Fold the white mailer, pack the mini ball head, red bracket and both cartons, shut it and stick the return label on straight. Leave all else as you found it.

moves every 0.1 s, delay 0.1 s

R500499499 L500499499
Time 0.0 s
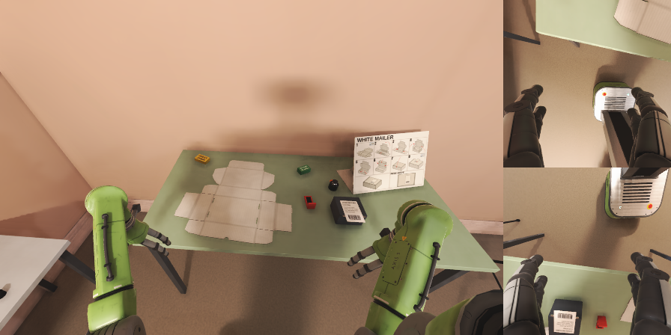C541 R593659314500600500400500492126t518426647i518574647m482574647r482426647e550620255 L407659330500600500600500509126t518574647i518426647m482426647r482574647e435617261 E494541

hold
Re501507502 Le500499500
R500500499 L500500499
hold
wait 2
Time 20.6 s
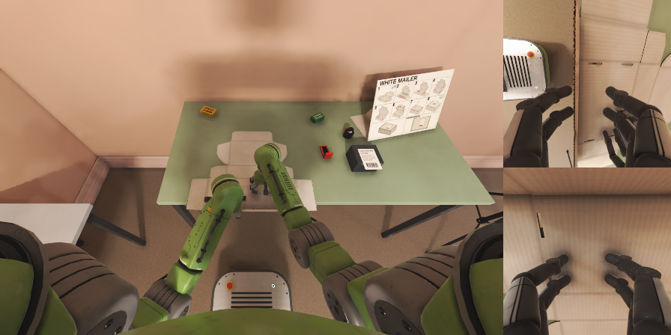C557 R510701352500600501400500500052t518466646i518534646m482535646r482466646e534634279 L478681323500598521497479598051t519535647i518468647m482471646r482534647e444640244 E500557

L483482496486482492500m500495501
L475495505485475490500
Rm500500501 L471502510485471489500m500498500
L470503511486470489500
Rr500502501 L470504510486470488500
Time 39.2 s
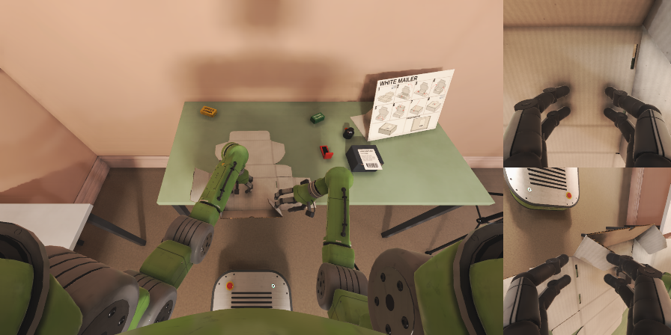C557 R532688328443582501418443502055t518466646i518536647m482535647r482466647e547632252 L482701353501600501400501502051t519534647i518466647m482465647r482535646e457627281 E500557

R522501484
R510501492 Li500494501
Lm500499500
Lm500501500r500495500
Lt500499500m500502500
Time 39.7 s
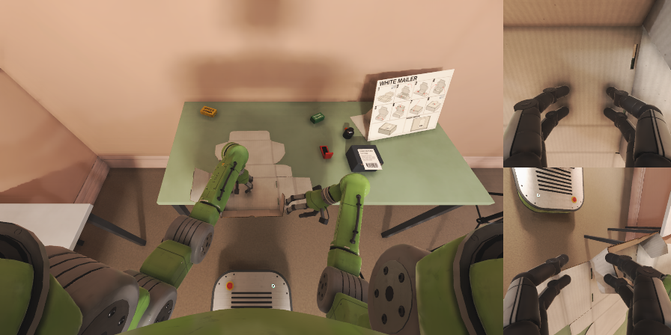C557 R539689322443582501418443502053t518466646i518535647m482535647r482466647e546632251 L482701354500600501400500502053t519535647i518466646m482463647r482535647e457627281 E500557

hold
Lm500503500
R500501502 Li500494502
hold
Lm500504500
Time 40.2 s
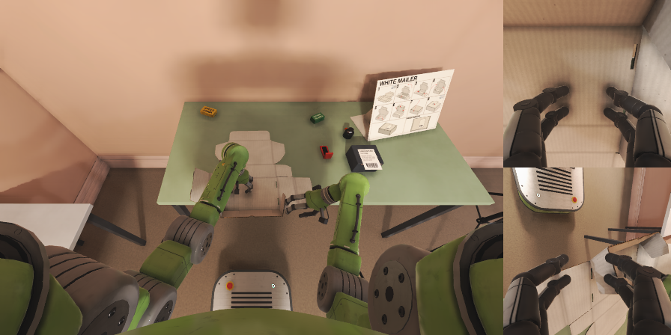C557 R539689323443582501418443502053t518466646i518535647m482535647r482466647e547632251 L482701354500600501400500502053t519535647i518466646m482464647r482535647e457627281 E500557

hold
Lm500504500
R502497501 L499510495m500504500
R509484504 L499505493499499500500
R516472510 L499499490499497500500i500493502r500495500
R515474522502499501500 L499496486m500500499
R510484534504499502500 L501494485500498501500i500496501m500498500r500501500
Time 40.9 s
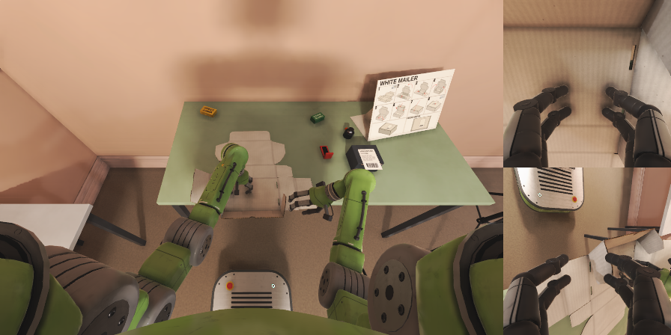C557 R544681325443582502418443502053t518466646i518535647m482535647r482466647e549629255 L482700350501600500400501499057t519534647i518462648m482468647r482531647e457627277 E500557

R504496546506499503500 L502496483i500503499r500503500
R501503555507498503500 L502498482i500505498r500504500
R500507559508498503500 L502501481i500505498
R499508559508499503500 L502501482i500503499
R499509557508500503500 L502501483
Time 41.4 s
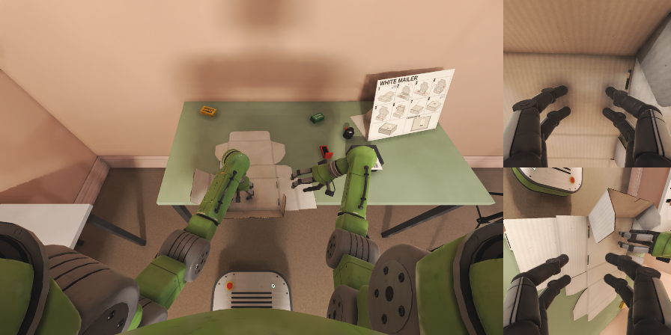C557 R545681352437578507422438492053t518466646i518535647m482535647r482466647e557627278 L483699342500600501400500498054t519534647i518464647m482466647r482534647e455628269 E500557

R499511551507500502500 L502502485i500501500
R499517538505500500500 L501504490
R499522526 L500507494
R499524518502501499500 L500508497
R499521514 L500507498501500500500
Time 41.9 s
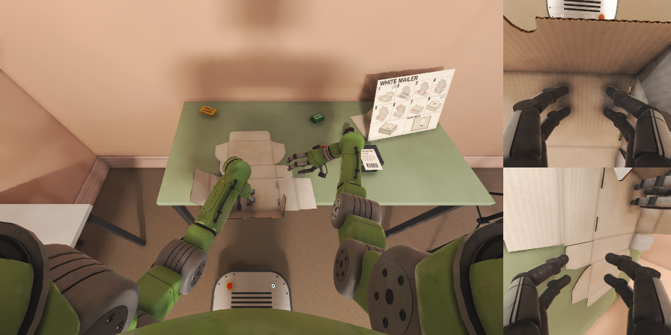C557 R545689373435575512424436487053t518466646i518535647m482535647r482466647e562621297 L484700337500600501400500498053t519534647i518466646m482467646r482534647e454629265 E500557

R498514508 L499507498504500500500
R498507504 L499508497507500500500m500498500
R498504501 L499508497508500500500i500499501
R498502500 L498508497509500500500
R497501500 L498508497509500500500
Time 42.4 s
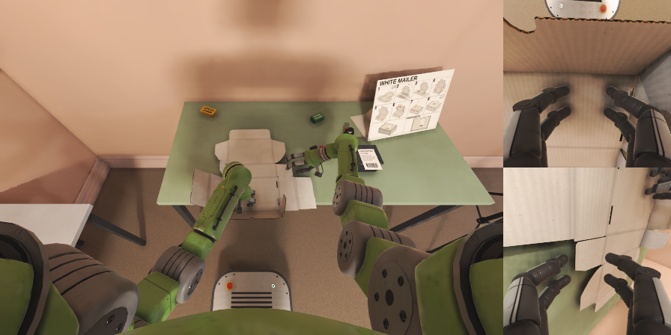C557 R545695377435575513424437486053t518466646i518535647m482535647r482466647e563620301 L484701337500599511400500498052t519535647i518466646m482467646r482535646e452631260 E500557

R495501500 L499508497508500500500i500499502m500497501
R487502499499500500500
R479501499498500501500
R477499499498500500500 L498508500i500498502
R480496500497500499500 L498508500498500501500r500498501
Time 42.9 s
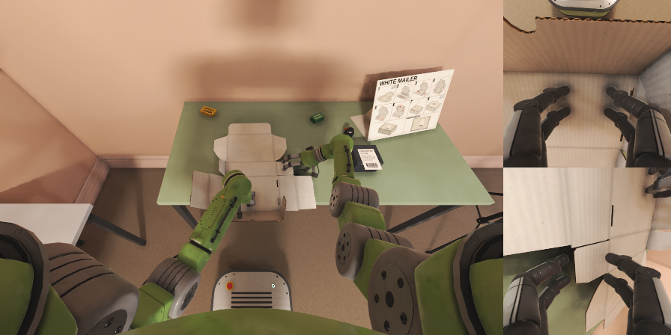C557 R538695377435575512424436488053t518466646i518535647m482535647r482466647e559621300 L484700337500598519400501498052t519535647i518466646m482466647r482535646e450632256 E500557

R486493499495500497500 L498508501495500501500
R491488501495501494500 L498509501494500501500i500498502
R492488501495501491500 L499509501493500501500
R489489501494501489500 L499510501493500500500i500497502
R485492502494501486500t500501501 L498510500492500500500
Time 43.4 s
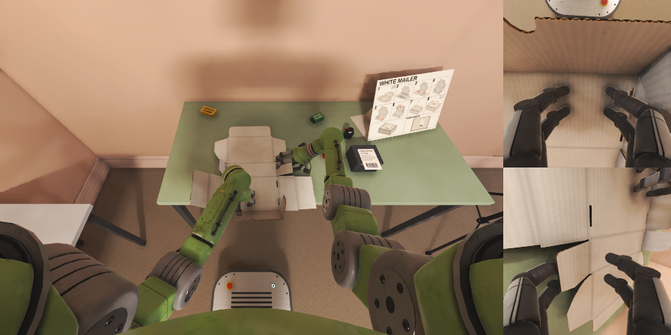C557 R532690377445583505417445494054t518465646i518535647m482535647r482466647e554620300 L484700338501600509400501498051t519534647i518467647m482465647r482535647e452631262 E500557

R481495503495501483500 L498511500493500501500r500498500
R477496502496500481500 L499511500494500501500
R472496501497500481500 L498511499495500501500
R467498501498501482500
R464501500500500485500 Li500496501
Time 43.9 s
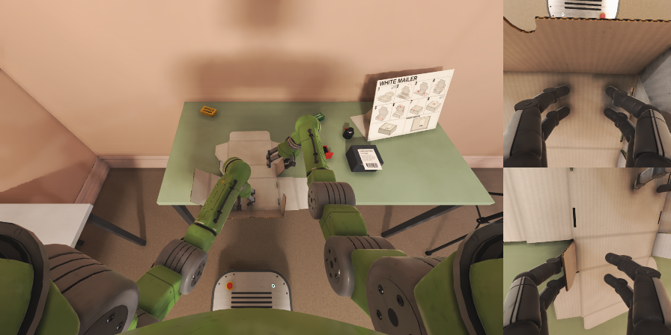C557 R522689378471596500404471498054t518465647i518535647m482535647r482465647e541617302 L484701338501600500400501499052t519534647i518466647m482465647r482535646e454629267 E500557

R465507499500500488500t500502499r500502500 Lt500501500r500498501
R469513499500500491500
R474518500500500493500 Lr500498501
R483517500501500495500 L499509498
R498502500501500497500t500499500 L499504498
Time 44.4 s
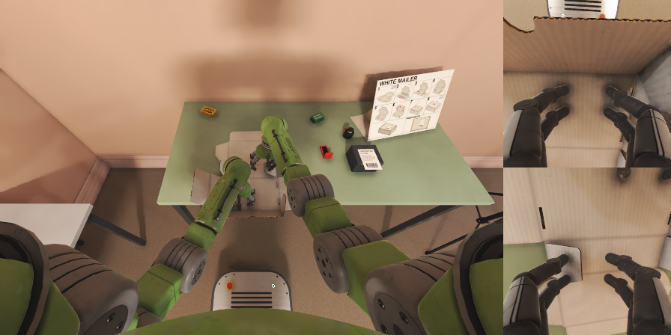C557 R507694378490599499401490498052t518467646i518535647m482535647r482465647e530615305 L484701338500600501400500499052t519534647i518466646m482464647r482534646e454629267 E500557

R513487499 L500499501i500496501m500500501
R521483497500500499500 L503496510i500497501m500501500
R523487493500500498500 L505495521
R524491491500500497500r500499500 L507496530i500502500r500501500
R524494489 L507499532i500503499m500501500
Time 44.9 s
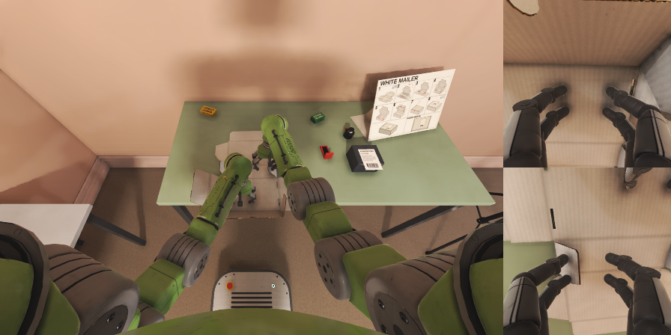C557 R516689375494600501400494499053t518466646i518535647m482535647r482466647e534617299 L486699345500600499400500498056t519535647i518462648m482465647r482533647e457627274 E500557

R524499490501500501500 L507503524
R523502491502500505500e515515486 L505507512e504497511
R523503491503500507500 L504510503
R521503492503500507500 L503512499r500501500
R512503496502500505500 L501512498
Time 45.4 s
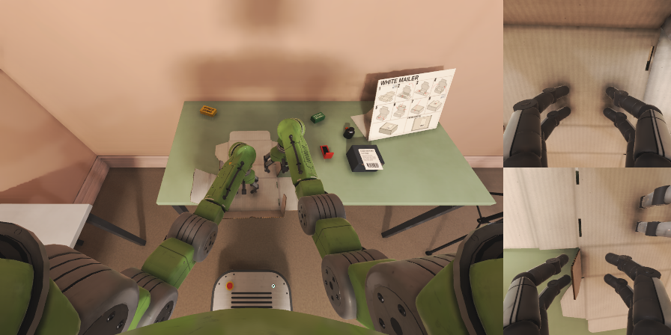C557 R527689371487599504401487498053t518466646i518535647m482535647r482466647e541623291 L489700353500600501400500498052t519535647i518467646m482468646r482535646e460625282 E500557

L500512498m500497501r500498500
R500502502 Lt500499500m500496501
Li500496501m500495501
Li500496502r500496501
Rt500497500m500498500r500502500 Li500496502m500494501
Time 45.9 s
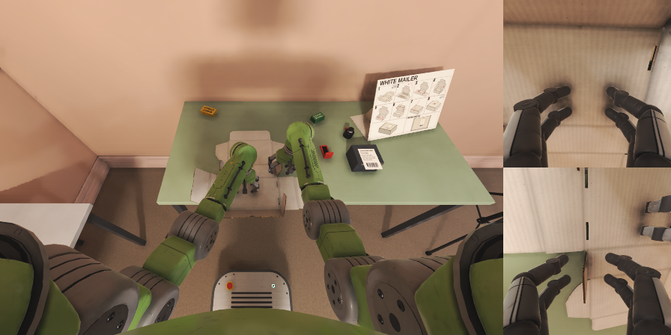C557 R529689371484599505401484498053t518466646i518535647m482535647r482466647e542624292 L489700354500600501400500499052t519535646i518468645m482468646r482536646e461624283 E500557

Rt500485500m500488501r500512501 Li500495502m500494502r500496501
Rm500480496r500520496 Lm500493502
Rm500480495r500520495 Lt499499500m500493502r500495501
Rm500481494r500519494 Li500494503m500492502
Rm500482492r500518492 Lt499499500r500495501
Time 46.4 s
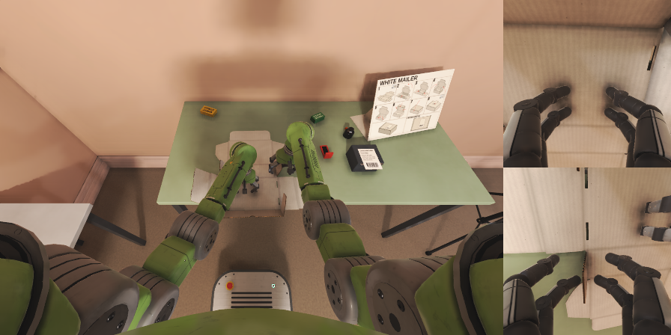C557 R529689371484599505401484498068t518451646i518535647m482513643r482487643e542624292 L489700354500600501400500499051t518534647i518467646m482468646r482536646e461625283 E500557

Rm500483491r500517491 Lt500499500i500494503m500492502r500495501
Rm500483490r500517490 Lt501500500i500493502m500492501
Rm500484490r500517490 Li500493502m500492501
Rm500484490 Lr500494500
Li500492502
Rr500516490 Lm500493501
Rm500484490 Li500492502
Li500492502
Li500492502r500494500
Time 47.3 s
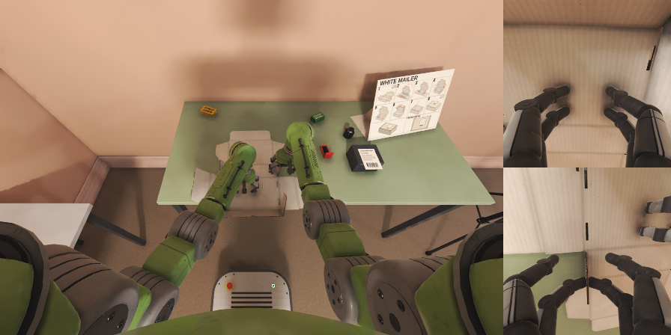C557 R529690371484599505401484498068t518451646i518535647m482507640r482493640e542624292 L489700354500600501400500499052t519534647i518466646m482465647r482535646e461624283 E500557

Li500491502r500494501
R501500501 Lm500494501
hold
Lm500495501
Li500491502
hold
R501500501 Lm500496501
R502500499500500503500 Lr500494500
R502499497
R500498493500499498500
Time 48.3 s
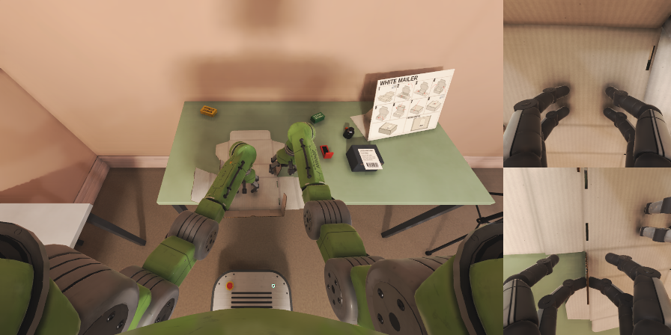C557 R529689371482598505402482498068t518451646i518535647m482507640r482493640e543624291 L489700354500600501400500499052t519534647i518466646m482464647r482534647e461624283 E500557

R497497491500498492500 Li500490502m500497501
R495497487500498491500
R496498484500499493500 Lr500496500
R498500481500500495500 Lm500498501
R499503479499500496500 Lr500498501
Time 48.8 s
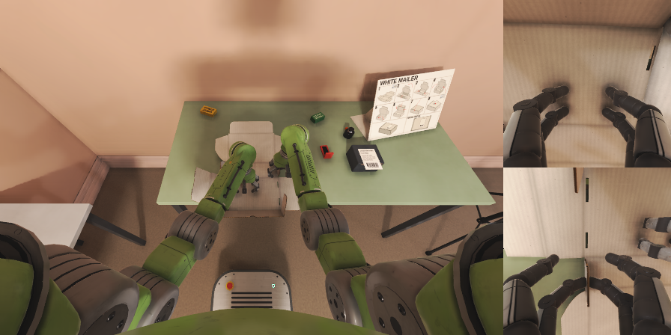C557 R528688363494600506400495496068t518451646i518535647m482507639r482493639e541626284 L489700354501600501400501499053t519534646i518465647m482463647r482532646e461624283 E500557

R499506478499500496500 Lm500499501
R499509478499501496500 Lm500500501r500499501
R498512479499501497500 Lt499501500i500492502
R498514480499501498500 Lt500501500r500500501
R500517482 L499513496499499501500m500501501
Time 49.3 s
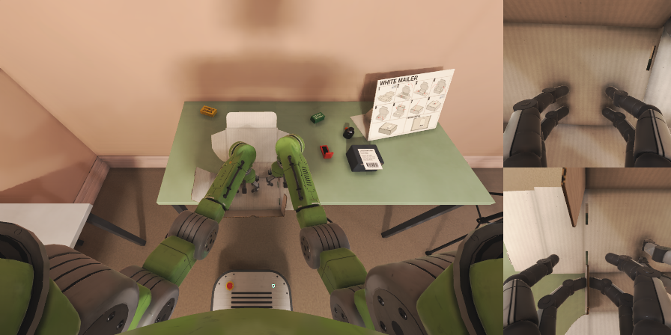C557 R527691355499600507400500498068t518451646i518535647m482507639r482493638e540629275 L489700354501600501400501499053t518534646i518465647m482464647r482532646e461625283 E500557

R501518484 Lr500501501
R501518488
R501516492 L500511495m500502500r500502501
R500513496498500500500 L500506494
R500510498 L499497491m500502500r500503501
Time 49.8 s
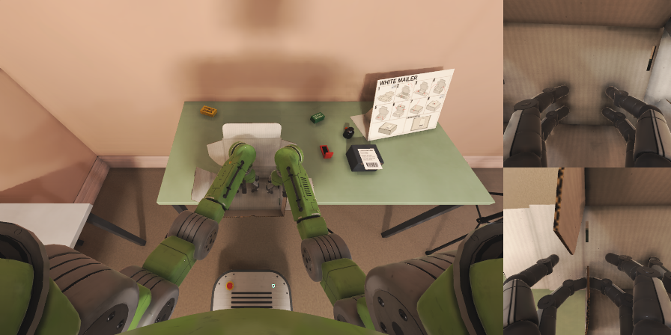C557 R527696350500600507400500498068t518451646i518535647m482507638r482494638e540632270 L489700354501600501400501499054t519535646i518465647m482465647r482532647e460625283 E500557

R500508499 L498481485
L497463481i500499500
L495455474501500500500i500506498m500500499r500500499
L495459465502500499500i500507498
L498475454504500497500
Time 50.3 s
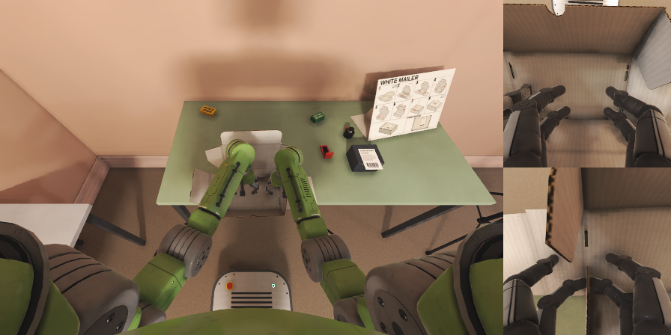C557 R527698349499600506400500498068t518451646i518535647m482507638r482494638e540632269 L487683341501600503400501498056t519535646i518463647m482466647r482534647e456622269 E500557

L501492444507501495500i500503500
L503504437509501493500
L505510435510501492500i500501500
L506513440510501492500
L508516451509501494500
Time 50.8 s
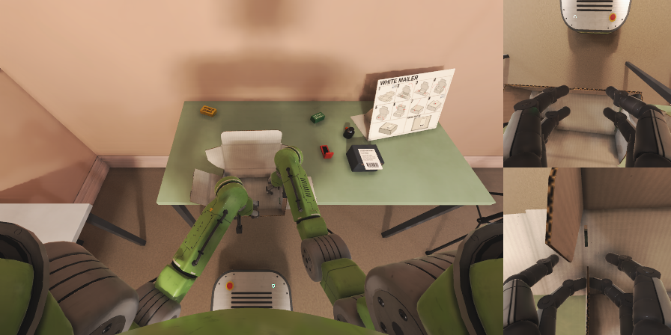C557 R527698350499600506400500498068t518451646i518535647m482507638r482494638e540632270 L489685312513597519401513501053t519535646i518465647m482466646r482534646e439625236 E500557

L512522477506501496500
L516524502
L517512518
L515497523500500499500
L514490523
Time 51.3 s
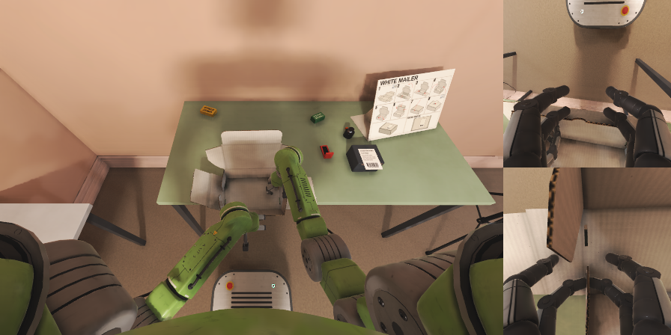C557 R527698350500600506400500498068t518451646i518535647m482507638r482494638e540632270 L497691313517596524401517502053t519535646i518466647m482466646r482535646e438627237 E500557

L513490521
L513492520
L513494517
L508496510
hold
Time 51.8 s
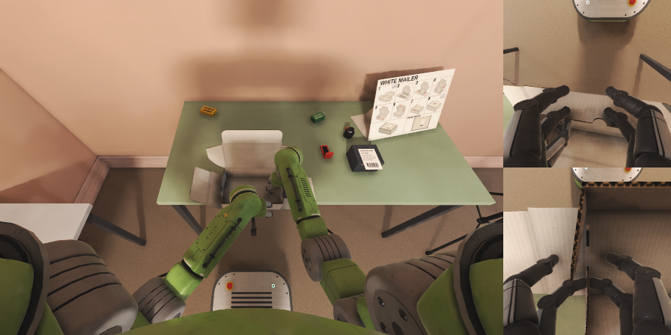C557 R527698350500600506400500498068t518451646i518535647m482507638r482494638e540632270 L503688321517596524401517502053t519535646i518466647m482466646r482535646e445628245 E500557

hold
Rt500503500 Lm500499501r500498500
Rt500523500i500487501
Rt500523502i500482497
Rt500527499i500482496
Rt500525496i500482495 Lm500499500
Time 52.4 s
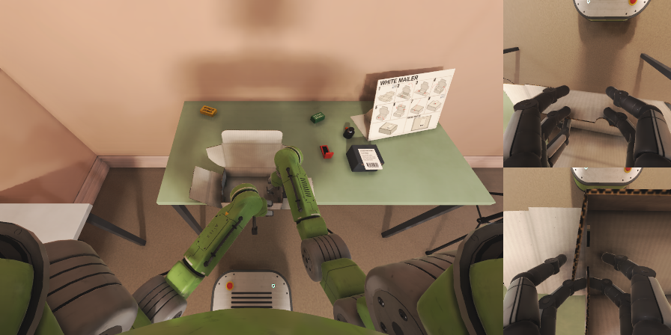C557 R527698350500600506400500498035t518471648i518523646m482507638r482494638e540632270 L503688321517596524401517502053t519535646i518466647m482466647r482535647e445628245 E500557

Rt500526494i500485496
Rt500521494i500486497
Ri500487496
Rt500515494i500486495 Lm500498500
hold
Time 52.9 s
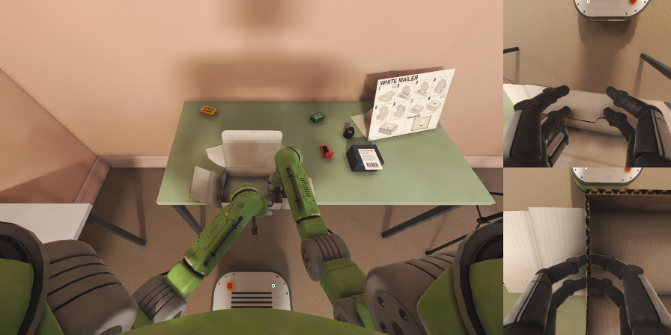C557 R527698350500600506400500498000t518495644i518510643m482507638r482494638e540632270 L503688321517596524401517502053t519535646i518466647m482466647r482534647e445628245 E500557

Rt500513494
Rt500513493
Ri500485493 Lm500500499
L499499498m500501500
L494492493498501500500
R500504498 L485485490495501499500
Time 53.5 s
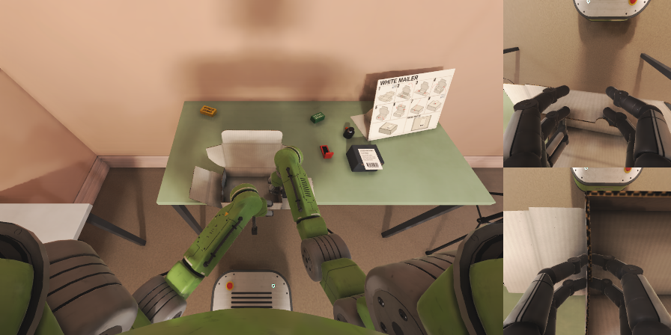C557 R527698350500600506400500498000t518497644i518511644m482507638r482494638e540632270 L502686320517596523401517503053t519535646i518466647m482465647r482534647e444627244 E500557

R500505498 L468478500490501498500r500501500
L453474515485502497500
R500506498 L444472524485504495500
R500507498 L441474525487506491500
R500507498 L438478523492507486500
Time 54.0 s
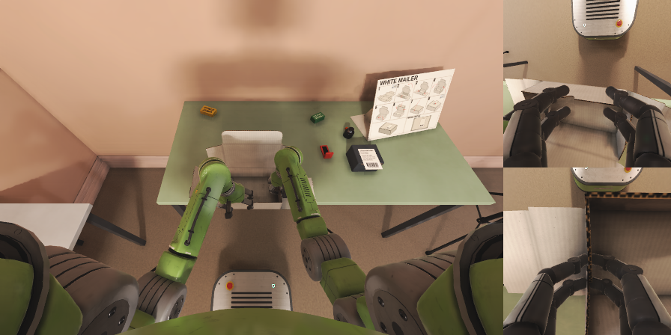C557 R527698350500600506400500498000t518497644i518510644m482507638r482494638e540632270 L479674327527596501404526504053t519535646i518466647m482466647r482534646e447621251 E500557

R500507498 L436481521496507482500
L435484519498506480500
L436489517498503479500
L436500513499497479500
L437513508500491480500
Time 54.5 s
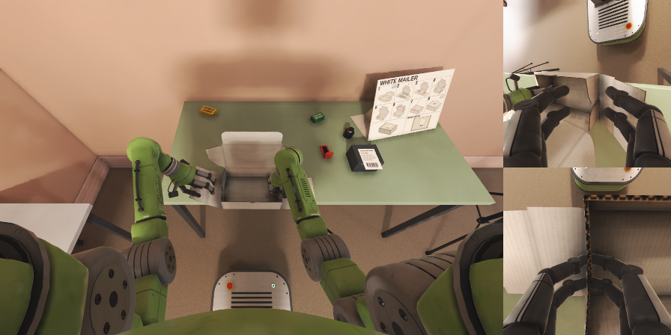C557 R527698350499600506400500498000t518497644i518510644m482507638r482494638e540632270 L447667336560580494420560507053t519535646i518466647m482466647r482535646e437615268 E500557

L442526505500484482500
L449535505501480484500
L465542508501479487500
L485543512502481489500
L510533516502487491500
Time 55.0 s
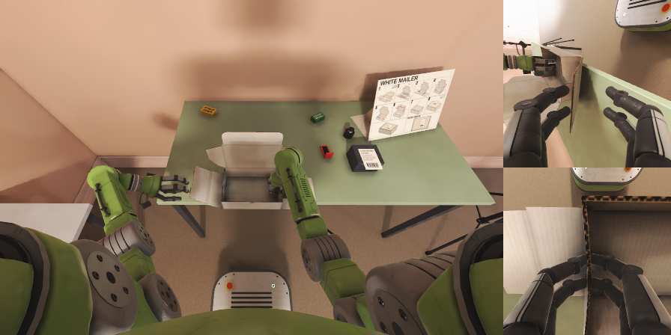C557 R527698350500600507400500498000t518497644i518510644m482507638r482494638e541632270 L426684341580558517443581487053t519535646i518466647m482466647r482535646e423623275 E500557

L528519517502495493500
L538503515502501495500
L540493511502505496500
L540491510501508497500
L540495509500512499500
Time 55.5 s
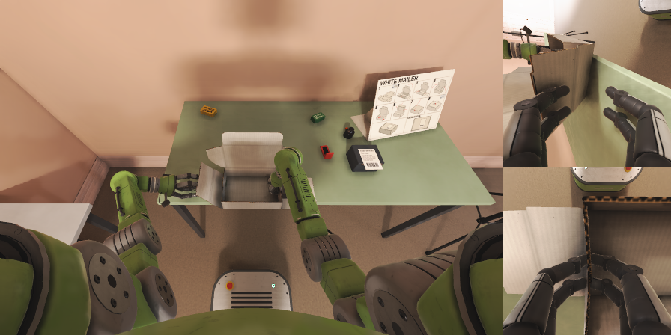C557 R527698350500600507400500498000t518497644i518511644m482507638r482494638e541632270 L445686349586549515452587492053t519535646i518466647m482466647r482535646e426625278 E500557

L539499507500514500500
L539501505500515501500
L535502503500510502500
L531501501500505503500
L527502499500502508500
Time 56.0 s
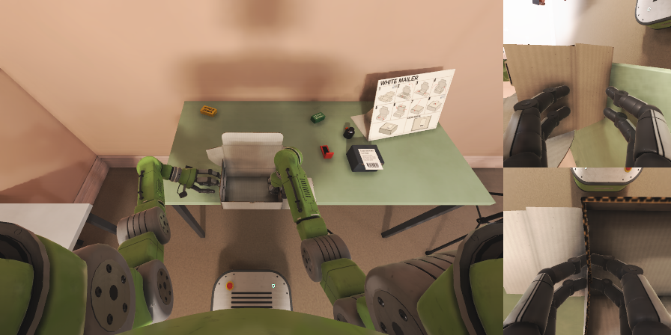C557 R527699350500600506400500498000t518497644i518510644m482507638r482493638e541632270 L462686350586552499448586501052t519535646i518467646m482467646r482535646e432624284 E500557

L525502499500500515500
L522503498500500525500i500498501m500498501
L518502498500500533500m500496501
L514502499500500536500
L511504499500500534500i500501500
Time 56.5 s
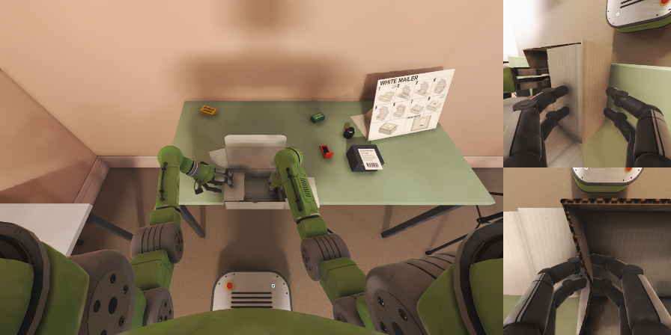C557 R527699350500600506400500498000t518497644i518510644m482507638r482493638e540632271 L469687350555583499417555502055t519535646i518464647m482464646r482535646e443624275 E500557

L506504499500500523500
Li500502500m500501501
Li500502500
Lm500502501
Lt500499500i500501500m500501500r500498500
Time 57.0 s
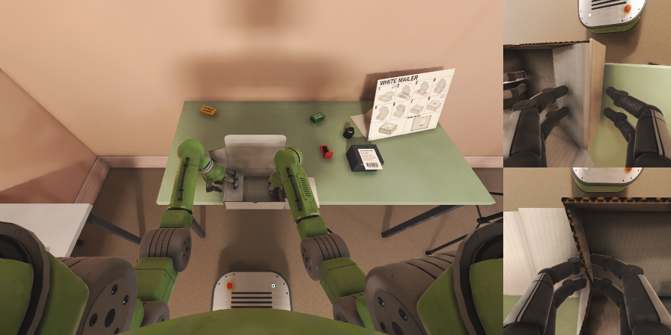C557 R527699350500600506400500498000t518497644i518510644m482507638r482493638e540632271 L470688350538592499408538502055t519535646i518464646m482464647r482535646e446624274 E500557

L500504499t500495500i500500501r500495500
L501507499i500500501
L502508499500499502500t500495500i500499500r500495500
L502509499t500495500i500501500r500495500
L501509499500500502500t500495500i500501500r500495500
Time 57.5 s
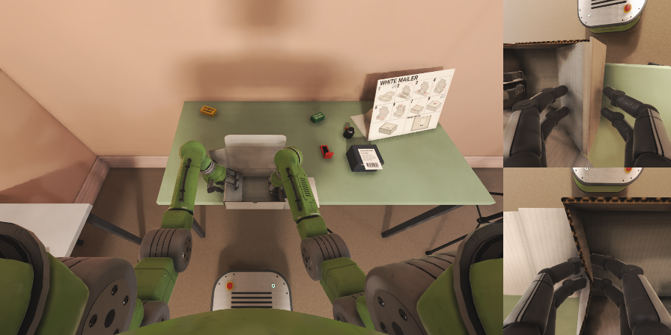C557 R527699350500600506400500498000t518497644i518510644m482507638r482493638e540632271 L471691350537593500407537501049t519529647i518463647m482464647r482529647e446625274 E500557

L501509500500500502500t500495500r500495500
L500507500500500504500t500495500r500495500
L499506499500500506500t500495500r500495500
L499506499500500508500t500495499i500510499m500510499r500492498
L499506499500499508500i500511498m500511498
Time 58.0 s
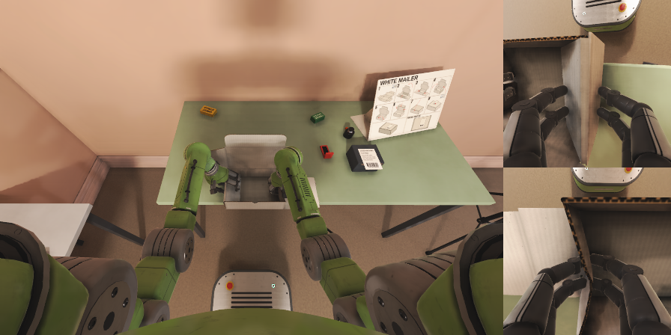C557 R527699350500600506400500498000t518497644i518510644m482507638r482493638e540632271 L471693350530595500405530502041t519522646i518464647m482465647r482522646e448625274 E500557

L499506499500499508500
L499505499500500508500t500497499r500495499
L499505499500500508500t500496499r500495499
L499505499500500509500t500492498i500508499m500508499r500490498
L498506499500500509500t500492498i500509499m500509499r500489497
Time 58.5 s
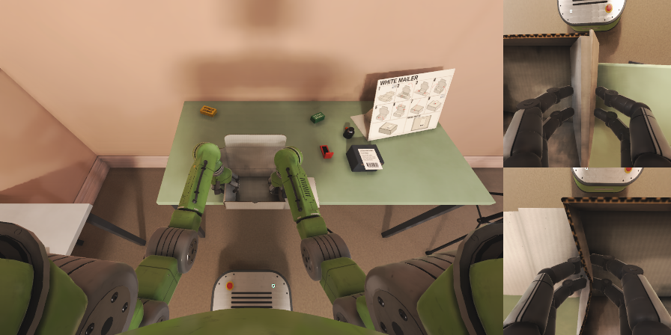C557 R527699350500600506400500498000t518497644i518510644m482507638r482493638e540632271 L470695350516599500401516502028t519517645i518473645m482474645r482517645e450625274 E500557

L498505499500500510500t500492498i500510499m500510499r500489497
L498504499500499510500t500492498i500510498m500510498r500488497
L499504499499500511500t500492498i500510498m500510498r500488497
L499504499499500511500t500491497i500509497m500510497r500487496
L499504499500500510500t500491498i500509498m500510498r500486496
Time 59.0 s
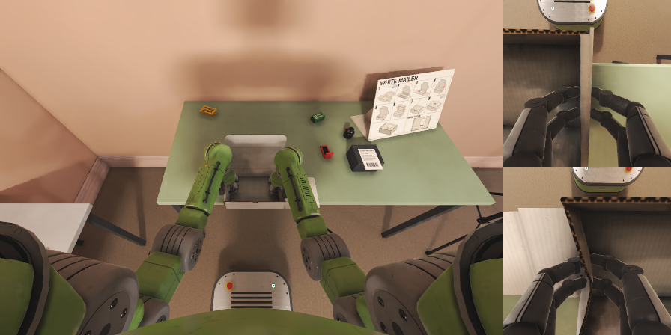C557 R527699350500600506400500498000t518497644i518510644m482507638r482493638e540632271 L469697350497600500400497502007t519508643i518486643m482486643r482508643e453625276 E500557

L499503499500500499500t500491497i500509498m500509498r500486495
L498501499500500486500t500491497i500510497m500510497r500486495
L497501499500499479500t500490496i500511496m500511496r500484493
L497500499500500477500t500490495i500512495m500513495r500484492
L497499499499500476500t500490495i500514494m500515494r500484492
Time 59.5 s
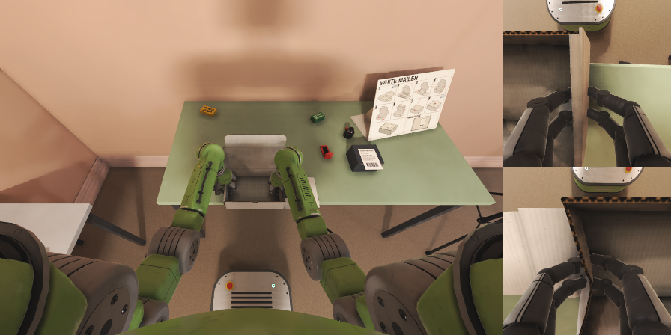C557 R527699350500600505400500498000t518497644i518510644m482507638r482493638e541632270 L468696350522597500403522502005t519505643i518485644m482485645r482505643e449625274 E500557

L498497499499500476500t500489494i500517492m500517492r500483491
L499497500500500483500i500519491m500519490
Lt500489494i500521489m500522489r500482491
Li500523488m500524487r500481490
Lt500489494i500524487m500525487r500480490
